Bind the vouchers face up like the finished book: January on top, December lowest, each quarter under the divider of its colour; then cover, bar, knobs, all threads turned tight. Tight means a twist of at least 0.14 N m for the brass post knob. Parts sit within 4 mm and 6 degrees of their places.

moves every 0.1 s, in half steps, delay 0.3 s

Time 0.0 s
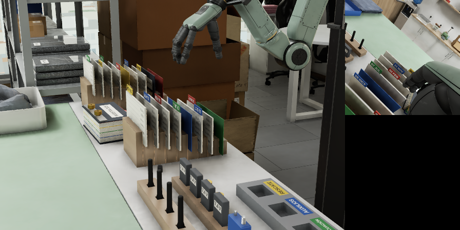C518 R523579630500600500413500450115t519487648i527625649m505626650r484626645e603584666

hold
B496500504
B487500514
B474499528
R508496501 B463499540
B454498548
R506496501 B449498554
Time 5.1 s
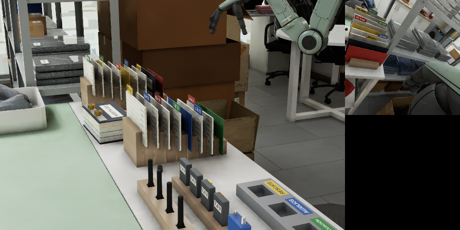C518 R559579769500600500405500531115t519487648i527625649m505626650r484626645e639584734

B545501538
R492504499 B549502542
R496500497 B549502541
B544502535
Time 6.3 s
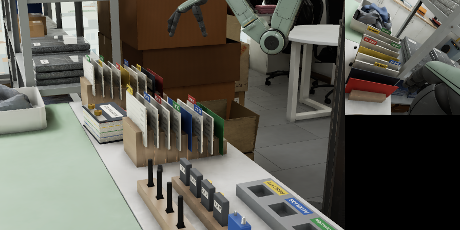C518 R517578756500600500401500514115t519487648i527625649m505626650r484626645e601584734

hold
hold
hold
hold
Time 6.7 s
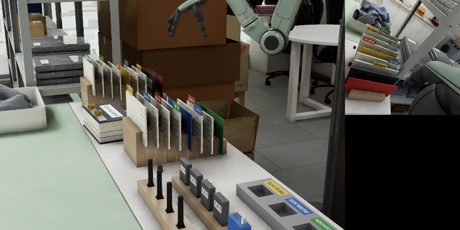C518 R516579757500600500401500515115t519487648i527625649m505626650r484626645e601584735

R498502500 B500500500
R500512500e500512500
R502524500e500526500
R502532500e498534500
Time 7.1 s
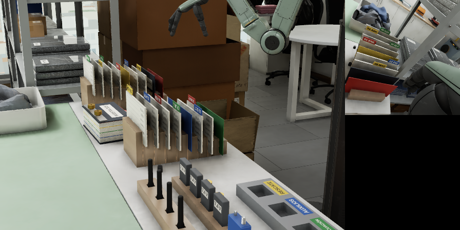C518 R517579757500600500401500515115t519487648i527625649m505626650r484626645e601584735

R498526500e498528500
R498514500e498514500
hold
hold
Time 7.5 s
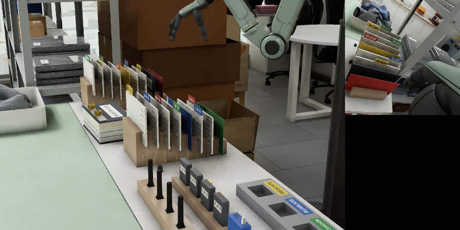C518 R517584757500600500401500515115t519487648i527625649m505626650r484626645e602589735

hold
Ri499500500m500494500r500499500
Ri497500500m500466495r500479501
Ri494500500m501437471r500444487
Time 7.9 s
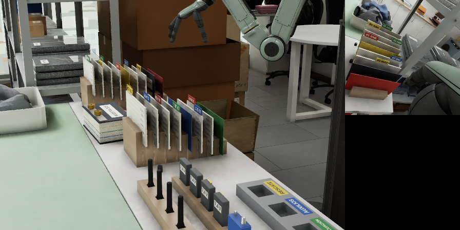C518 R517585757500600500401500515115t519487648i527625649m505626650r484626645e601591735

Ri494500499m502439450r502426452
Rm503463448r503448440
Rm502488468r503478453
Ri499504499r501497480
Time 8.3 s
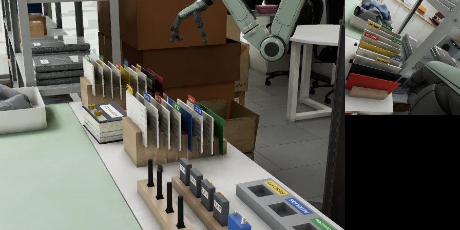C518 R517585757500600500401500515094t519487648i523625649m505575634r483585641e601591735

Rm500499496r500499492
R498500500t500501500i499499500r500501495
R485498491502498502500t500504501i500493501
R468496482505496505500t500508501i500490501
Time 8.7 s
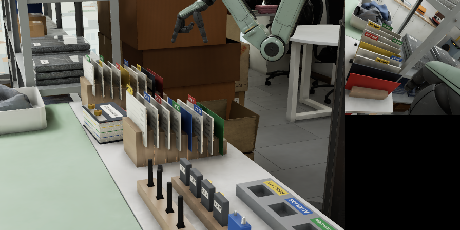C518 R517585757500600500401500515082t520487647i520623649m508553591r487547584e601591735

R450496473509492508500t500510501i500490500
R433496464512490512500t500511500i500490500
R420496456514490515500t500511500i500489500
R415494451516488515500t500511500i500489500
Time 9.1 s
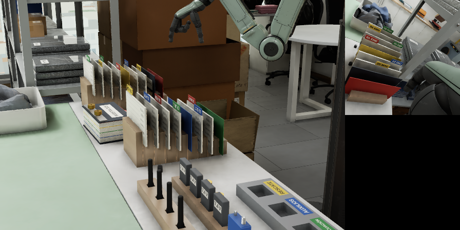C518 R512585754497600503401497513071t520493649i520615650m508552590r487549580e600590734

R411494448515486517500t500511500i500489500
R411498448515486517500t500511500i500489500
R411502450517488517500t500511500i500489500
R411506450517488517500t500510500i500489500
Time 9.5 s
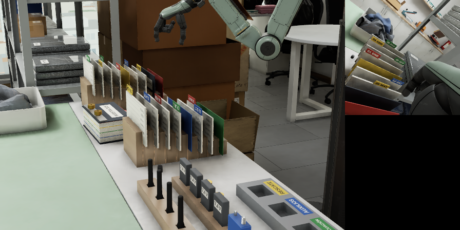C518 R494583745487598513401487503051t520507649i520601650m508552590r487549580e594589730

R417514451515488517500t500510500i500489500
R428524457514490515500t500510500i501489500
R445534468510492512500t500510500i501489500
R461542479507494509500t500510500i501489500
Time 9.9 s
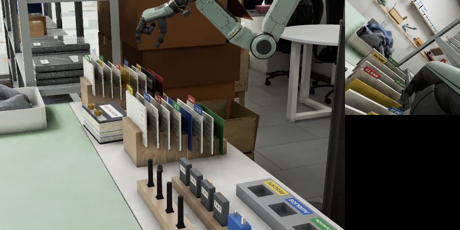C518 R474584734475594523403476491031t520520649i520588650m508552590r487549580e588587726

R480544488505496505500t500510500i500495500
R493540495t500510500i500496500
R498524500t500507498i501491498m500500499r500500499
Rt499500500i500499500m500501500r500499500
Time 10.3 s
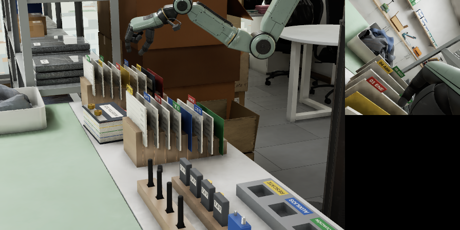C518 R462593727467590529406471484011t520533649i521574650m508552590r487549580e587586722

Rt500501500i500501500r500499500
Rt501505499i501496499m500500499r500500499
R502502500t500500501i500501500m500499500r500501500
R502512500t500499500
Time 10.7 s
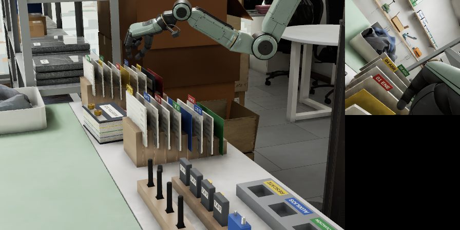C518 R462596727467590529406470484004t519538648i522570650m508553589r487548580e588587722

R500522500t499499501i499504501m500500501r500500501
R500526500t500501500
R500528500
R500538500
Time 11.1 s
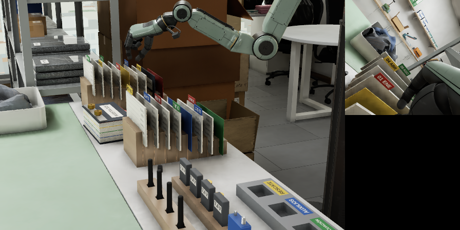C518 R462598727467590529406470484003t520539649i522571650m508552589r487549580e588587722

R500548500
R500544500
R500534500
R500518500
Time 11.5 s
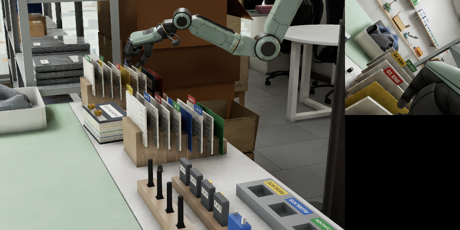C518 R462605727467590529406470484003t520540649i521572650m508552590r487548580e591588722

R500506500
hold
hold
Rt500502500i500499500
